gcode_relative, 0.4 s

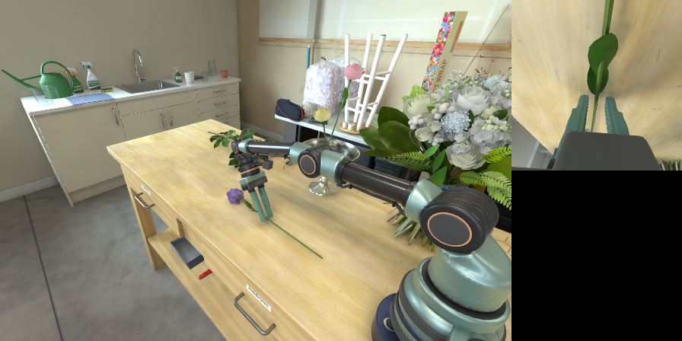R 461 -53 21, -55 6 -83, 0 -100 -8, 21. Camera 45 397 532, 62 -61 -49, -70 -72 0

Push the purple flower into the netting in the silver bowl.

G91 G1 X0.0 Y0.0 Z0.0 A0.0 B0.0 C0.0 S14.9
